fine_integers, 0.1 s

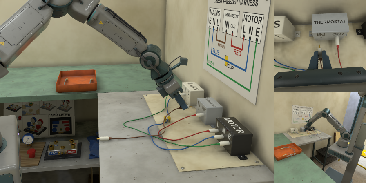R 738 28 53, 55 -11 -83, -19 -98 0, 10. Camera 205 -810 444, 36 87 -33, 92 -39 0
73813,2765,5312,29346,-2877,8962,1019

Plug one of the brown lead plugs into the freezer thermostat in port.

74795,2567,4595,29097,-3671,8889,0
